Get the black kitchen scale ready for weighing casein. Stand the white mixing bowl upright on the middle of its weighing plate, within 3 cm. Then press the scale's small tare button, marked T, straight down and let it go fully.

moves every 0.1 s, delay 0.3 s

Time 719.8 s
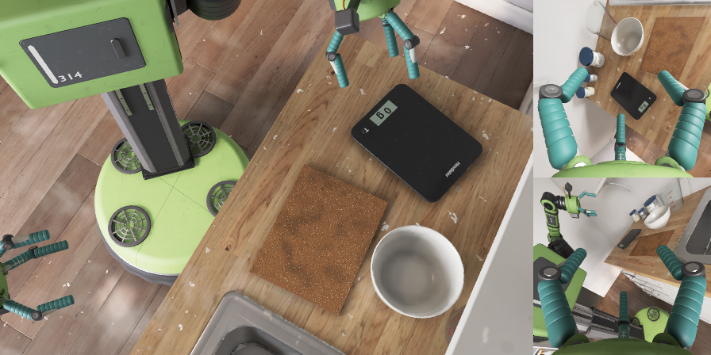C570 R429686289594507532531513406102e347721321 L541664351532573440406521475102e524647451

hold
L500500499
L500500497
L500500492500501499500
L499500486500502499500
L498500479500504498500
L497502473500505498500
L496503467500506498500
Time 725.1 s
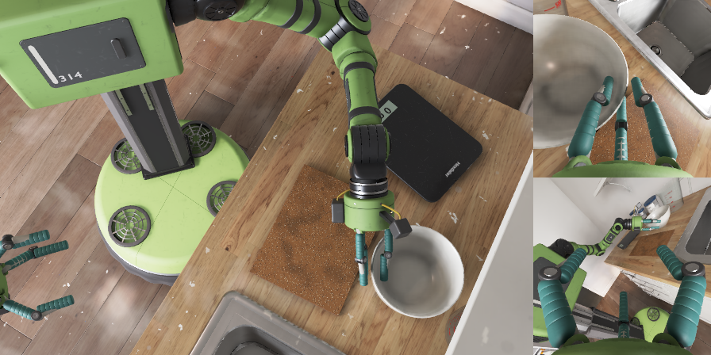C570 R429686289594507532531513406102e347721321 L545732293507555417434440454019e536715408

hold
hold
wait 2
L500498500
hold
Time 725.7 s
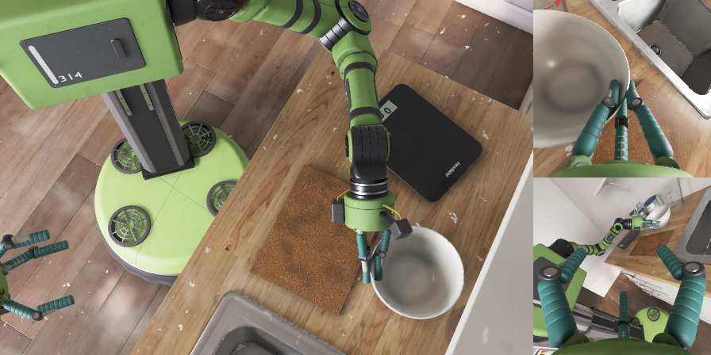C570 R429686289594507532531513406102e347721321 L545733293507556417434440454012e536715408

hold
L499494502
L498489504500499499500
L496479509
L496470515500498499500
L498463528499498499500
L501463540499498499500
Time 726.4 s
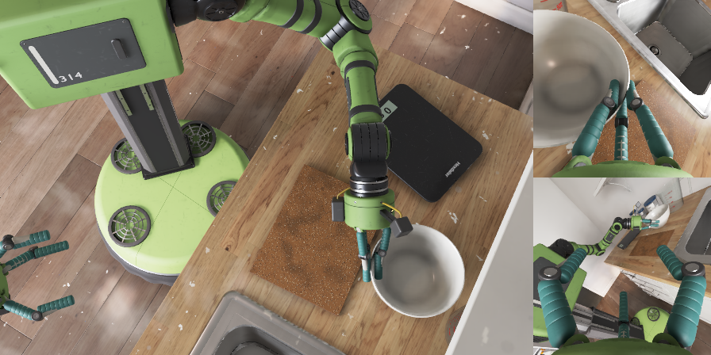C570 R429686289594507532531513406102e347721321 L545731293507556417435440454012e536714409

L506472552500498499500
L511482558500497499500
L515491562500497500500
L517496563500497500500
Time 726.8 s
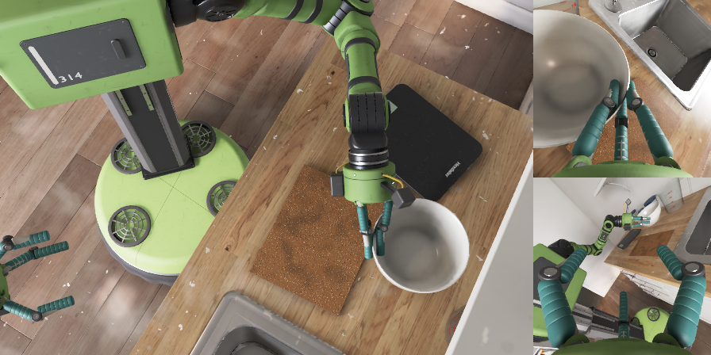C570 R429686289594507533532513406102e347721321 L544719303509555417436440453012e536711415

L518499564500497499500
L518501563500497499500e458500544
L518502561500497499500
L517503557500497499500
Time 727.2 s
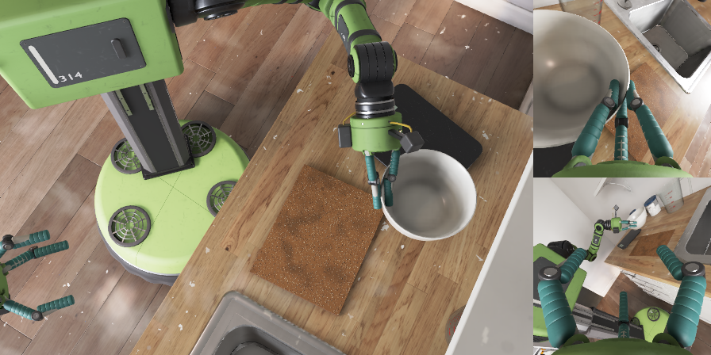C570 R429686289594507533532513406102e347721321 L549716324512555417438439451012e527712431

L515507550
L513513542500498499500
L509518530500498500500
L506520519
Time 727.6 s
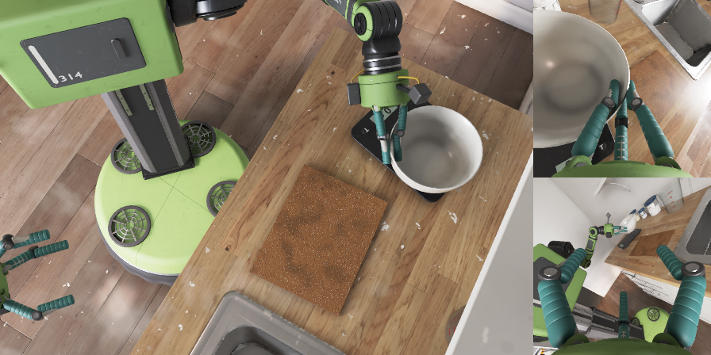C570 R429686289594507533532513406102e347721321 L555716344515555418439440449012e513712444

L503516509
L501512503501499499500
hold
L500502500
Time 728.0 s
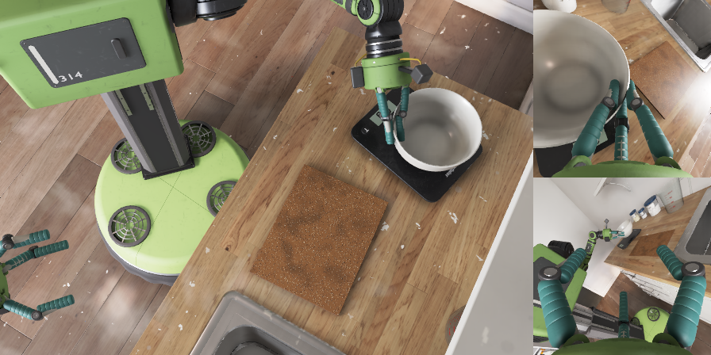C570 R429686289594507532531513406102e347721321 L558722354516555418440439448012e503713449

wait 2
L499501500
L499503500
L499505500
L500506500
